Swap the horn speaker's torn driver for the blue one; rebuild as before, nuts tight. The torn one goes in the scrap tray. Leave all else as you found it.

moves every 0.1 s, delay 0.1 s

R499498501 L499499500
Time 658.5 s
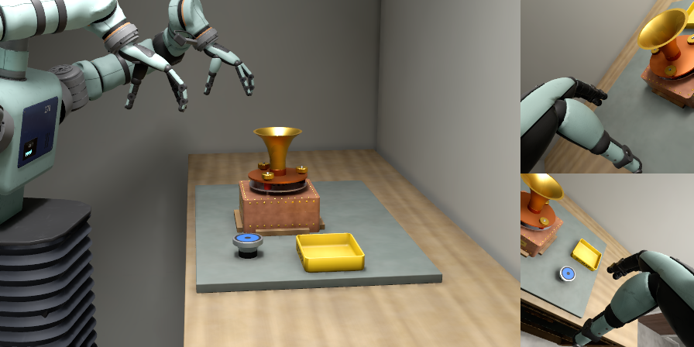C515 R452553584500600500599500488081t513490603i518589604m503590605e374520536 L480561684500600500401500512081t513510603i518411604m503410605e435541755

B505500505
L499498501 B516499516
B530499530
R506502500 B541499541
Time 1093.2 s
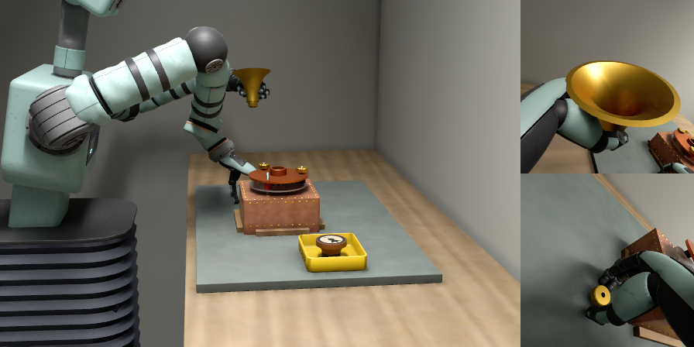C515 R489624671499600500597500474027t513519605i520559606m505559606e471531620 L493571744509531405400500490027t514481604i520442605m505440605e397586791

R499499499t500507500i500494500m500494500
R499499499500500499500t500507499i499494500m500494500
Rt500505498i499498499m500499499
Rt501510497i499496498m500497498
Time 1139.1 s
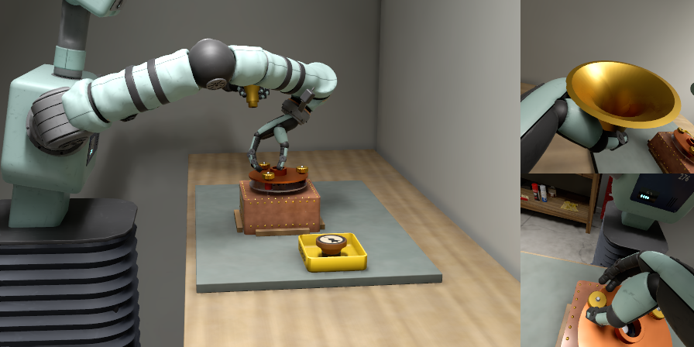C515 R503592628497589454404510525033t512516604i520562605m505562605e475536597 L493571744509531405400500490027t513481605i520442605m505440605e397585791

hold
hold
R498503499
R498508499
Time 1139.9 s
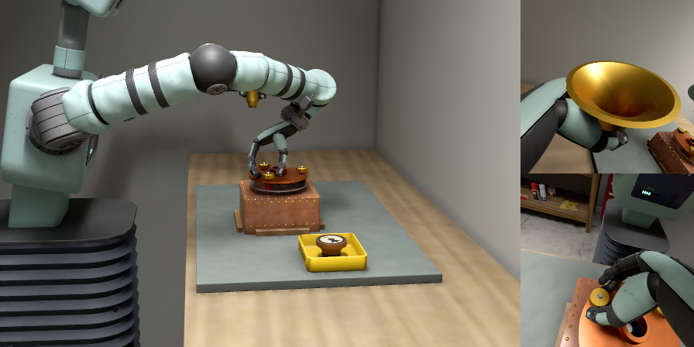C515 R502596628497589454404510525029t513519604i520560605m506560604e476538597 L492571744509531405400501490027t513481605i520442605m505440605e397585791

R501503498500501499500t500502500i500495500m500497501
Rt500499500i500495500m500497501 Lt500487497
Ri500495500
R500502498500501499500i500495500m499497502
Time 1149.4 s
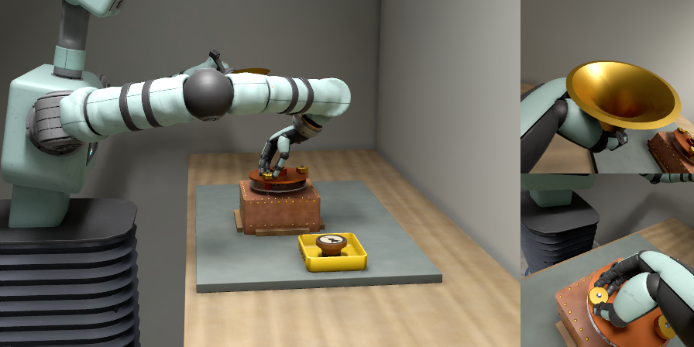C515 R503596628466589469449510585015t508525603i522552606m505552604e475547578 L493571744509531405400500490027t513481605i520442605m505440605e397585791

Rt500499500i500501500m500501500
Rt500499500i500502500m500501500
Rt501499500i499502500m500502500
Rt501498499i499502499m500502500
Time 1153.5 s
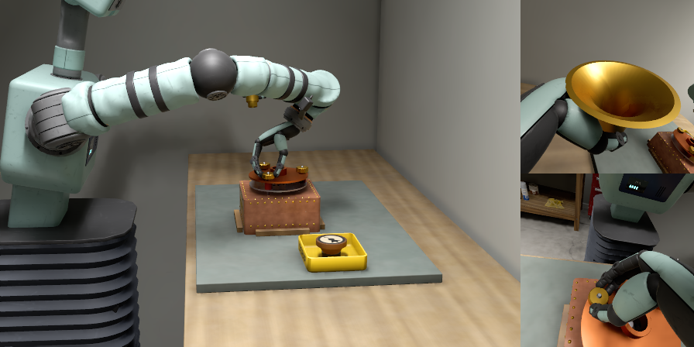C515 R503596628490589455409510540017t511523603i524552605m508554604e477542594 L493572744509531405400500490027t513481604i520442605m506440605e397585791

R499499496500511500500m495478489
R500500497500511500500i496475488
R500501498500511500500m498477488
R500501498500511500500
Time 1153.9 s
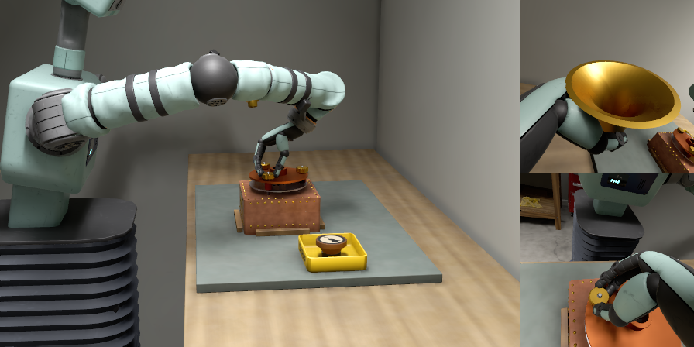C515 R503596628483589457416510554015t508525603i521553605m505552604e477543590 L493571744509531405400501490027t513481604i520442605m506440605e397585791

R500501498500511500500
R500501498500511500500t514540476
R500501498500511500500
R500501498500511500500
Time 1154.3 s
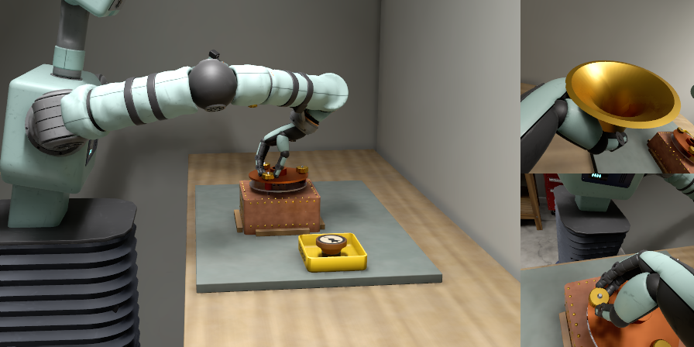C515 R503596628476589460426510567015t505525602i520552605m505553604e477545586 L493571744509531405400501490027t513481604i520442605m506440605e397585791

R500501498500512500500t516539476i496474487
R500501498500512500500
R500501497500511500500
R500501497500511500500t517540476 Lt502488497
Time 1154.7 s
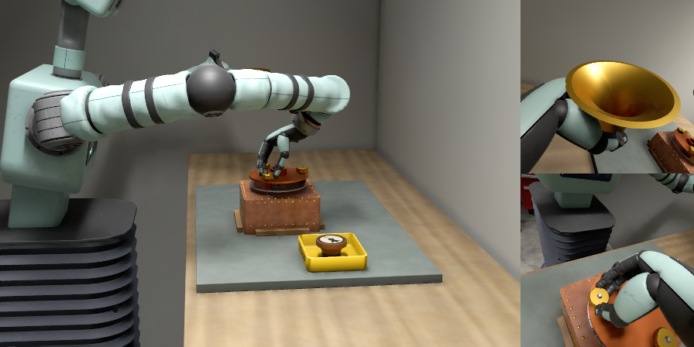C515 R503596628470589465438510578015t506525603i520553605m505553604e476547582 L493571744509531405400501490027t513481604i520442605m506440605e397585791

R499501498500512500500
R499501498500509501500e497501494
R499501498500505501500
hold
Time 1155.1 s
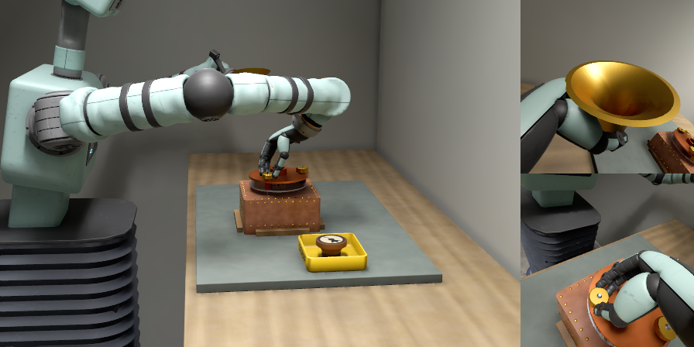C515 R503596628466589469449510585015t507525603i520553605m505553605e475547579 L493571744509531405400501490027t513481604i520442605m505440605e397585791

Rt517541475
hold
Rt510523492i498486495m499488495
Rt499500500i500499500m500499500
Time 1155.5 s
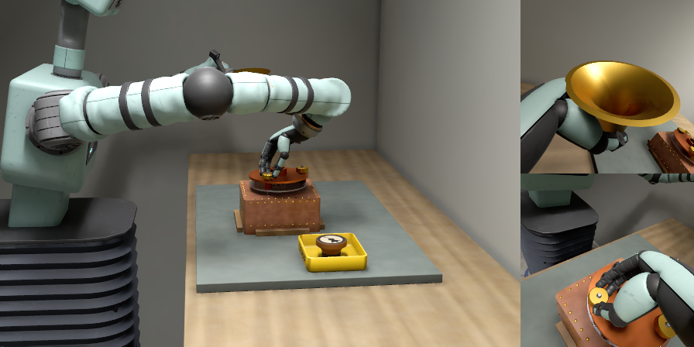C515 R503596628465589469449510586016t509524603i520553606m505552604e475547579 L493572744509531405400500490027t513481604i520442605m505440605e397585791

Rt499500500i500501500m500501500
Rt499499499i499502500m500502500
Rt500500499i499502499m500503500
Rt500499500i500503500m500503501
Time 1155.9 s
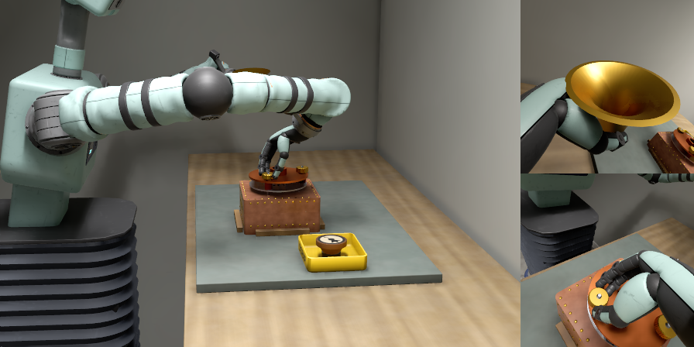C515 R503596628465589469450510586020t507521603i520555606m505553604e475547579 L493571744509531405400500490027t513481604i520442605m505440605e397585791

R499500498t502493500i500508499m500510501
Rt505493501i500507500m500512502
Rt505496501m500513502
Ri500501500m500512502
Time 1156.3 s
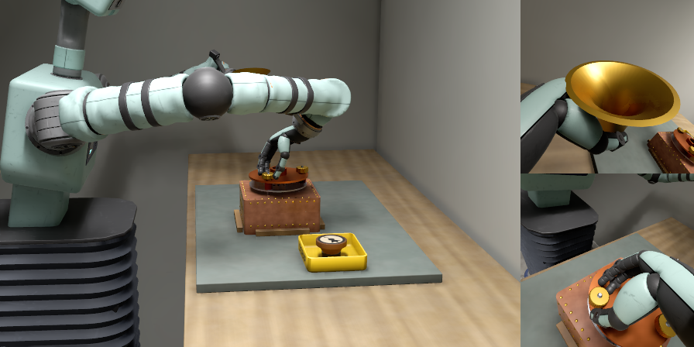C515 R503596628465589469450510586032t510516604i520562605m505558603e475547579 L493571744509531405400500490027t513481604i520442605m505440605e397585791

Rt501501501m500512502
hold
R498500499m500509502
Rt501501500m500508503
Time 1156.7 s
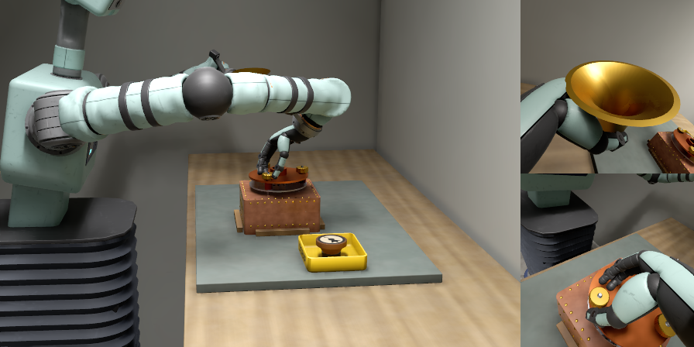C515 R503596628465589470450510586035t512516605i520562605m505565604e475547579 L493571744509531405400500490027t513481604i520442605m505440605e397585791

hold
hold
R498500499500492500500m500506503
R497500500500478500500
R496500501499468499500
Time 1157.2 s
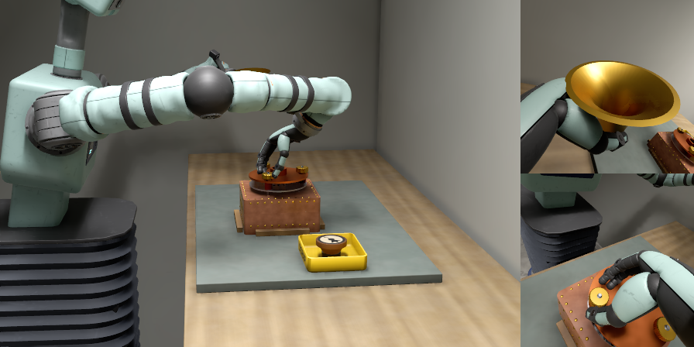C515 R503595628470589465437509577035t513517605i520562605m506566606e476546583 L493571744509531405400500490027t513481604i520442605m505440605e397585791

R496500501499465499500m500504502 Lt500488498
R496501500499465500500m500503501
R496501498499465500500
R496501497500473500500m500502501
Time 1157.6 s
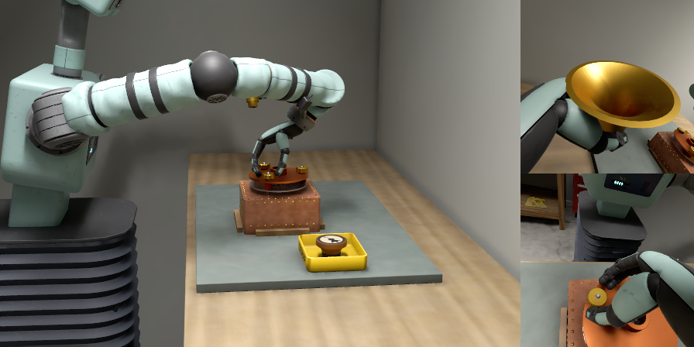C515 R503595628492589455407510536035t513517605i520562605m506566606e476540595 L493572744509531405400500490027t513481604i520442605m505440605e397585791

R498503498500487500500
R499503498t500505500i500496500m500495500
R499503497m499494499
R500503497499501499500i500496500m499494499
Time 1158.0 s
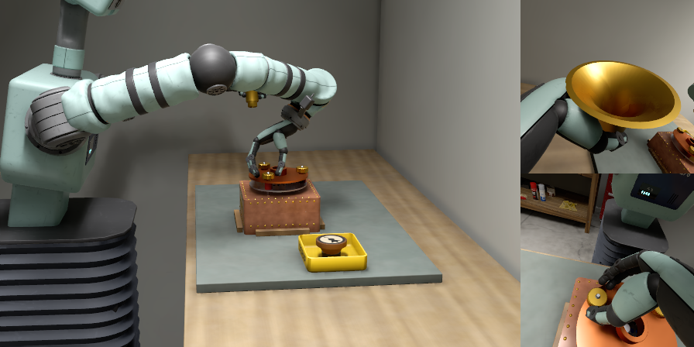C515 R502595628497589454404509525029t513519605i520559605m506563605e476539597 L493571744509531405400501490027t513481604i520442605m505440605e397585791

Rt500499500i500496500m499495500
Rt500499500i500496500m499496501
R499501498500501500500i500496500
Ri500496500m500496501
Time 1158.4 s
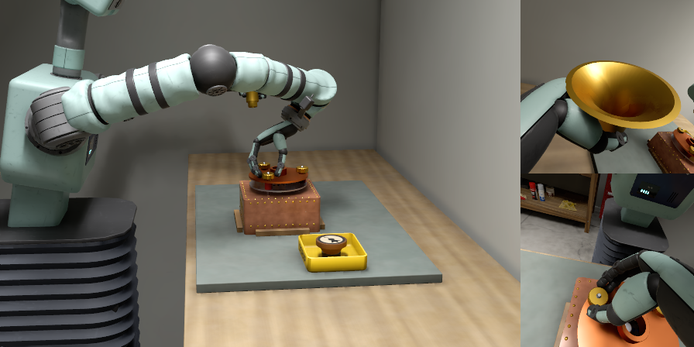C515 R503596628496589454404510526025t513519605i520555605m506558605e476539597 L493571744509531405400501490027t513481604i520442605m505440605e397585791

R500502498500501499500i500495500m500496500
R500501498500501499500i499500500m500495500
R500501497i499501500
R500501497500501500500m499496501
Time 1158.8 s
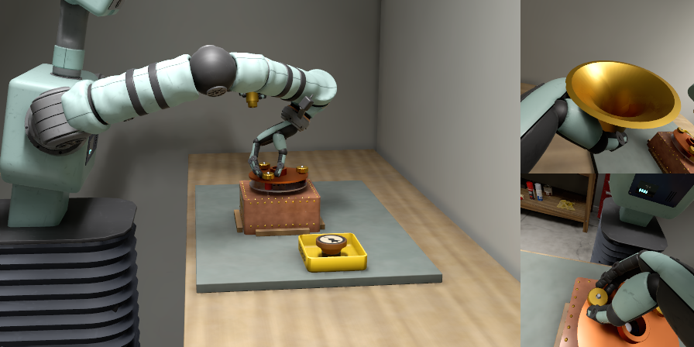C515 R503596628496589454404510527023t513519605i520555606m506554605e476539596 L493571744509531405400501490027t513481604i520442605m505440605e397585791

Rt501511498i499494499m499497499
R500501498500501499500t503528490i498484495m499489495
Rt505542478i497477490m499482489
R500501498500504500500t507543475i496476488m499480489
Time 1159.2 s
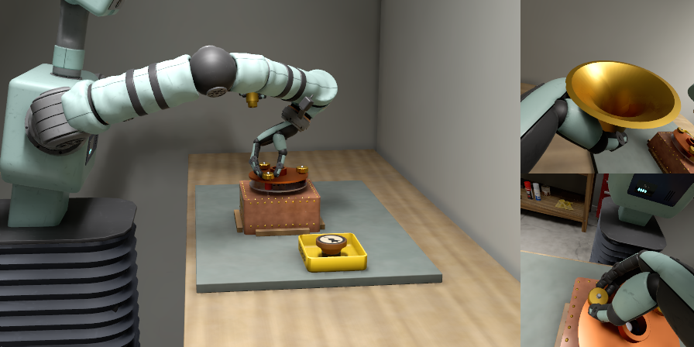C515 R503596628495589454405510529018t512523604i520553606m506552604e476539596 L493571744509531405400500490027t513481604i520442605m505440605e397585791

R500500498500508500500t507542475i496474487m498480489
R500500498500510499500
R499500497500510500500m500482491
R499499497500511500500t509541476
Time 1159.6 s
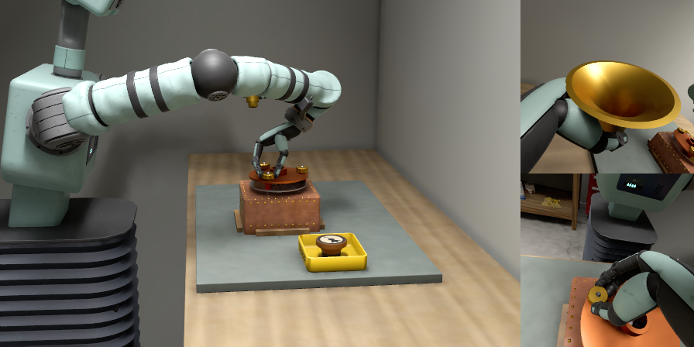C515 R503596628489589455409510541015t510524603i521553605m505551603e477541594 L493571744509531405400500490027t513481604i520442605m505440605e397585791

R500499497500511500500
R500500498500511500500
R500501498500511500500
R500501498500511500500
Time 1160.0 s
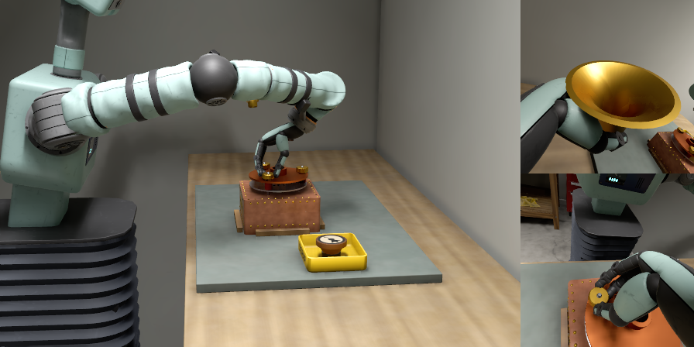C515 R503596628482589457417510555014t507525603i521552605m503551604e477543590 L493571744509531405400501490027t513481604i520442605m505440605e397585791

R500500498500511500500t514540476i494473487m501481490
R499500498500511501500
R499500497500511500500i493472485
R498500497500512500500
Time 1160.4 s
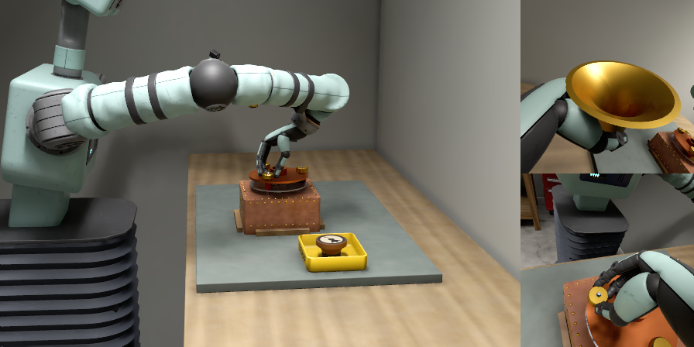C515 R504596628476589461427510567012t507527602i522553606m504550603e477545587 L493572744509531405400500490027t513481604i520442605m505440605e397585791

R498500497500512500500t515538477i493470484 Lt502488497
R498500496500511500500
R498500496500511500500
R498500496500512501500t518537477m500484491
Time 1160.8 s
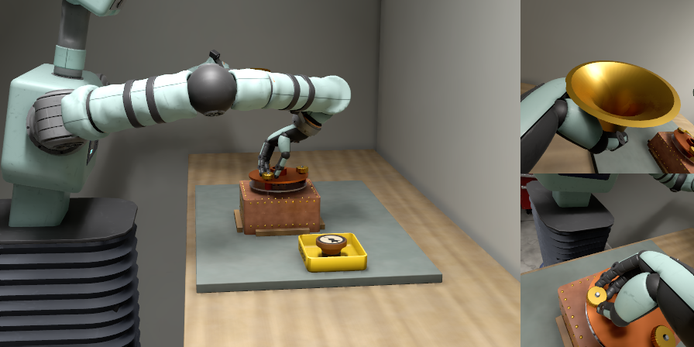C515 R504596628470589465439511579009t505529602i521552606m504549603e476546582 L493572744509531405400500490027t514481604i520442605m505440605e397585791

R498500496501511501500
R497499496500509500500
R497499496t520536477i494470483
hold
